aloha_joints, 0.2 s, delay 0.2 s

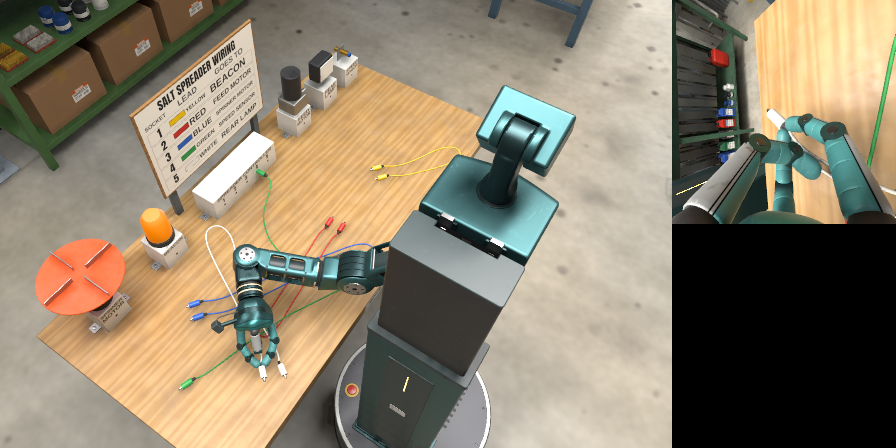R joints -119 43 57 88 -106 99, -324 308 62, -51 -50 -70, 50 49 -71, 17, tips 0 29 107, 9 5 151, -9 5 151. Torso joints 575. Base. Camera -609 -100 1320, 47 32 -83, 56 -83 0
[-2.073, 0.750, 0.993, 1.535, -1.856, 1.725, 0.12, 0.000, 0.029, 0.107, 0.009, 0.005, 0.151, -0.009, 0.005, 0.151, 0.575, 0.000, 0.000, 0.000]

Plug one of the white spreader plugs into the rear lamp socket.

[-2.067, 0.745, 1.005, 1.541, -1.861, 1.730, 0.01, 0.000, 0.029, 0.107, 0.000, 0.001, 0.145, 0.000, 0.000, 0.145, 0.575, 0.042, 0.000, 0.002]
